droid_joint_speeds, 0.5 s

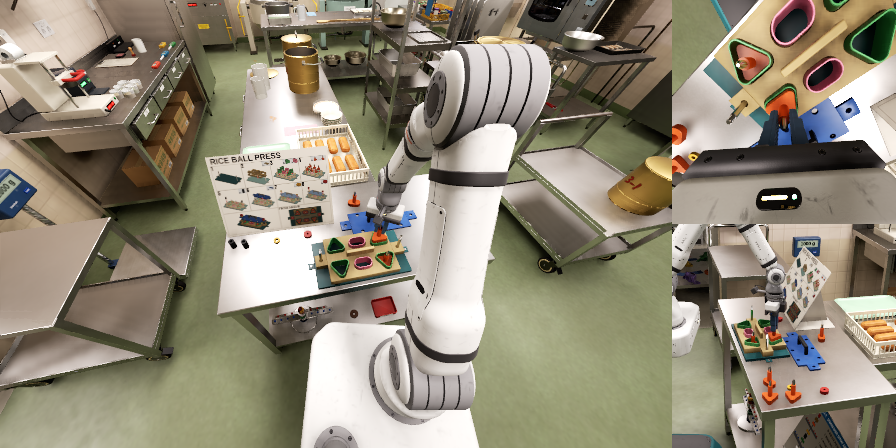R joints -3 26 123 0 30 21, 490 23 97, 0 0 -100, 31 95 0, 15. Torso joints 560. Camera -1 154 735, 62 3 -78, 5 -100 0

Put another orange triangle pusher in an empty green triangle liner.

[0.00, 0.14, 0.01, 0.00, -0.15, 0.00, 0.90, 0.000]
